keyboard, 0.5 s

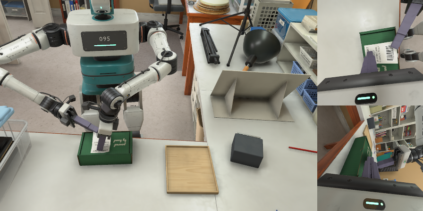R -242 779 795, 89 19 -42, 2 -93 -38, 0. L -211 791 708, -26 97 -2, -7 0 100, 0. Base. Camera 871, 2 62 78, 100 -4 0

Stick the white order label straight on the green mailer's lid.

R> a18 r2 w19 k1 z13
